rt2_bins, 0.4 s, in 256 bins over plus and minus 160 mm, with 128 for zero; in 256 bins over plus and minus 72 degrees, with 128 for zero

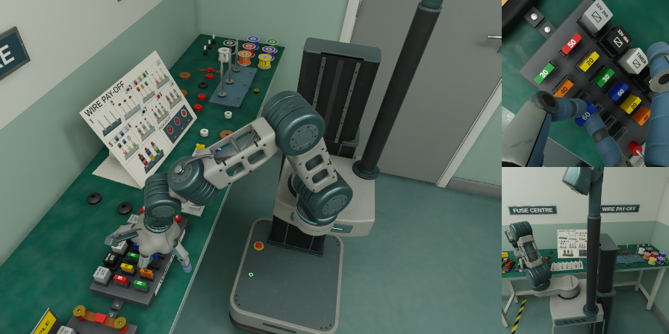R 432 -366 94, -4 -27 -96, -100 1 4, 1, tips 0 -10 155, 101 0 154, 0 10 156, -97 0 156. Base. Camera 839 -46 869, -70 -14 -70, -24 97 5

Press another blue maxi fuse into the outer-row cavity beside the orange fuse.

0 129 128 126 128 128 128 255 128 128 128 127 128 129 128 128 128 128 128 128 128 128 128
